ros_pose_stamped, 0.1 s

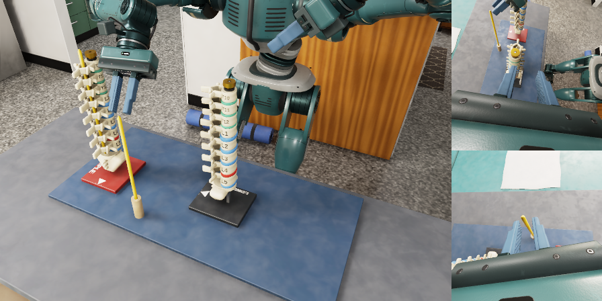R 624 -82 310, 70 18 -69, 26 -97 1, 21. L 481 199 450, 0 -71 -70, -100 0 0, 35. Base. Camera 1103 405 701, -70 -36 -61, -45 89 0
right_pose: {position: {x: 0.6240, y: -0.0824, z: 0.3095}, orientation: {x: -0.912, y: -0.123, z: -0.388, w: 0.048}}
right_gripper: {position: 0.0206}
left_pose: {position: {x: 0.4810, y: 0.1993, z: 0.4503}, orientation: {x: 0.651, y: -0.652, z: 0.273, w: 0.275}}
left_gripper: {position: 0.0348}
base: {forward: 0.0000, left: 0.0000, turn_left: 0.000}

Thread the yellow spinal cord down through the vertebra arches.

right_pose: {position: {x: 0.6418, y: -0.0733, z: 0.3025}, orientation: {x: -0.912, y: -0.123, z: -0.388, w: 0.047}}
left_pose: {position: {x: 0.4812, y: 0.1994, z: 0.4500}, orientation: {x: 0.651, y: -0.652, z: 0.273, w: 0.275}}
base: {forward: 0.0000, left: -0.0001, turn_left: 0.000}
